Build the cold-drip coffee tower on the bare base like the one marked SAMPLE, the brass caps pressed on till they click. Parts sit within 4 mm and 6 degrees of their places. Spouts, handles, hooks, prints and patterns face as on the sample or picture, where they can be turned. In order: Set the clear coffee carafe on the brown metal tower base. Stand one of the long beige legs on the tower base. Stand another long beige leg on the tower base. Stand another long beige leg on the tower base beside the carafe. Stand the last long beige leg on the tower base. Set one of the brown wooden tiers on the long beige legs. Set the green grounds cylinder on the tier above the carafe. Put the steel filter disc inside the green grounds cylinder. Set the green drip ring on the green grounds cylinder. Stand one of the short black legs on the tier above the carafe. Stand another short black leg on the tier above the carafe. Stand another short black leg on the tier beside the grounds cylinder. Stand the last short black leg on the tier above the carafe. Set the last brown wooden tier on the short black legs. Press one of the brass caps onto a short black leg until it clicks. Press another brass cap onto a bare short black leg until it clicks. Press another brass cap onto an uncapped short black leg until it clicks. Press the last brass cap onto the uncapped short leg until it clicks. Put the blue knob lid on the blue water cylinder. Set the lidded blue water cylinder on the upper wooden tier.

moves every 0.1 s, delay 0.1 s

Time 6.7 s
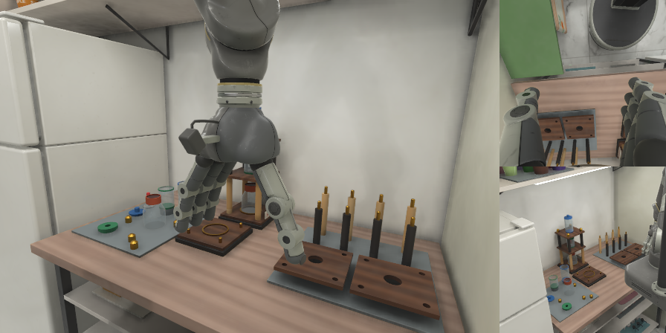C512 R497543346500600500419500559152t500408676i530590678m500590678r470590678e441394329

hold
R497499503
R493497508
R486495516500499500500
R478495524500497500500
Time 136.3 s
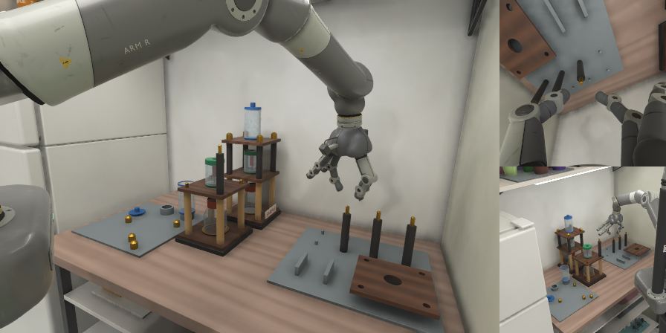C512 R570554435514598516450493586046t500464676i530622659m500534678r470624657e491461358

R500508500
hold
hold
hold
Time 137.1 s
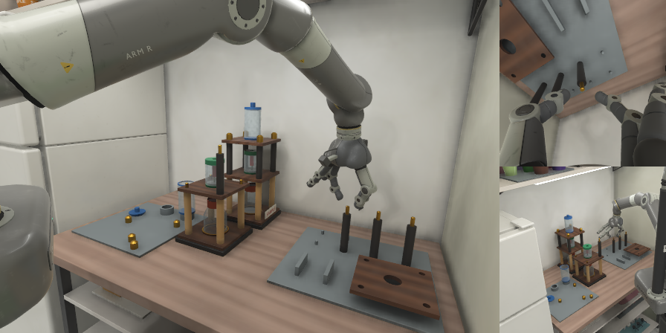C512 R570561435515598516450493586043t500466676i530622659m500532678r470624657e492463359

R500527500t500505500m500495500
R499522500t500505500m500495500
R499516500t500505500m500495500
R500508500t500505500m500495500
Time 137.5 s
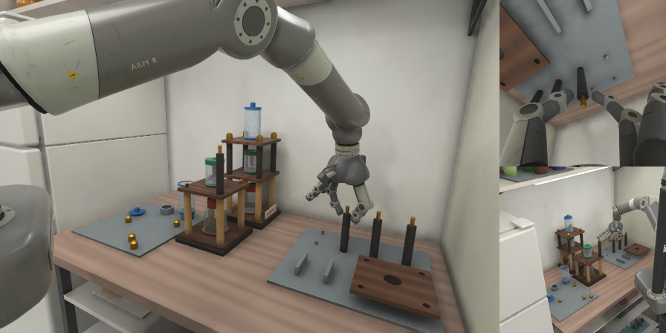C512 R570571435514598516450493586031t500472676i530621660m500526678r470624657e494467360

Rt500505500m500495500
Rt500505500m500495500
Rt500505500m500495500
Rt500505500m500495500
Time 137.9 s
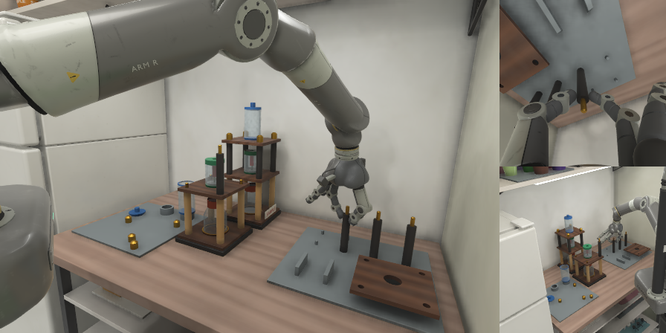C512 R570572435515598516450493586020t500477676i530621660m500521678r470624657e494468360

Rt500505498m500492497r500499501
Rt500515494i500499500m500476489r500496504
Rt500525488i500496503m500462479r500493506
Rt500527487i500493505m500459477r500492506
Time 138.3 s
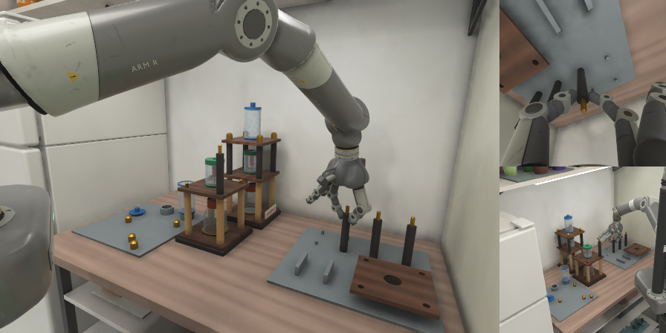C512 R570573435515598516450493586016t500479675i530619662m500518677r470623659e494468360

Rt500527487i500495504m500459477r500492506
Ri500497502r500492506
Ri500499501r500492505
R500498500r500492505
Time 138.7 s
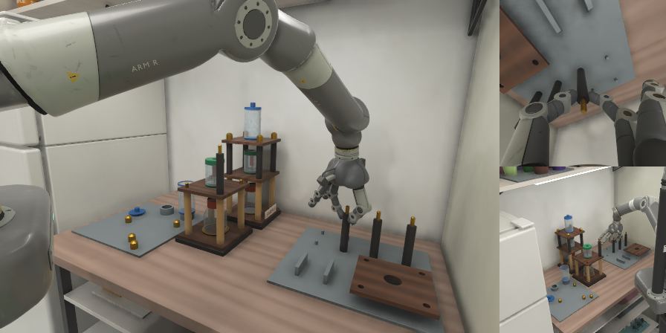C512 R570573435515598516450493586015t500480675i530610669m500518677r470612666e494468360

R500490500i500497502r500492505
R499479499i500498501r500492505
R495467496r500492505
R490458492i500499501r500492504
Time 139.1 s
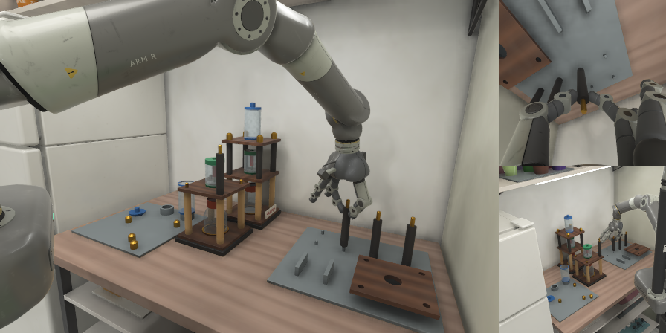C512 R570566435515598517450493586015t500480675i530607671m500518677r470602673e493466359

R482455486i500496502e486462481
R474458481e482458476
R468463477i500499501r500498501
R464468475499499501500i500497501
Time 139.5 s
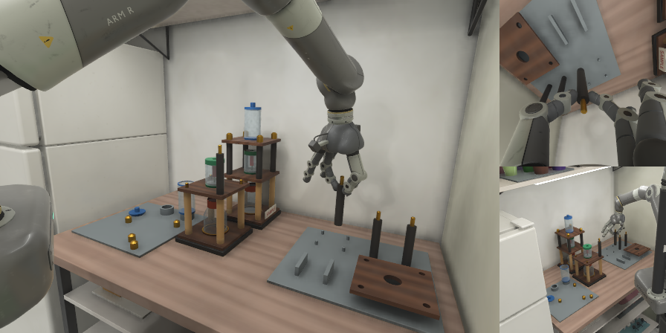C512 R561548429515597517450493586015t500480675i530603673m500518677r470596676e487449352

R461471474i500498501
R460473475i500503498
R457474478
R455476481499499501500
